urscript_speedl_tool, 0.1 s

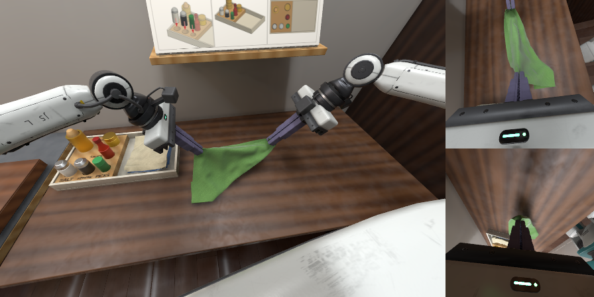R 158 367 358, -54 84 3, 16 13 -98, 2. L -77 372 322, 50 85 17, 16 11 -98, 3. Base. Head -19 49. Camera 1303, 0 75 66, 100 0 0

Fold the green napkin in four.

speedl(in_tool([-0.073, 0.031, -0.110, 0.06, -0.10, -0.05]), a=5) # right
rq_move(255) # right
speedl(in_tool([0.068, 0.034, -0.118, 0.12, 0.14, 0.10]), a=5) # left
rq_move(253) # left
set_base([0.000, 0.000, 0.00])
set_head([0.00, 0.00])
